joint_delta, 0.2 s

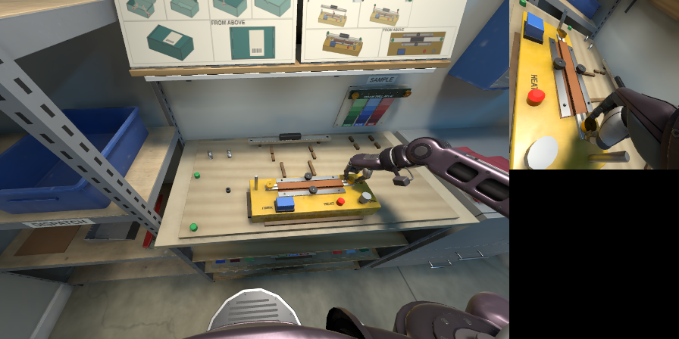R joints 56 83 -63 100 105 -51 -34, 453 -348 104, 1 0 -100, 74 67 1, 9, tips 8 23 104, 14 52 106, 5 38 53, -9 36 47, -18 35 42. Torso joints 687. Base. Camera 129 -8 546, 66 -4 -75, -7 -100 0

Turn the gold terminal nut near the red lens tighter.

R497515495533441533610491t511533486i506467482m500500500r500500500l500500500
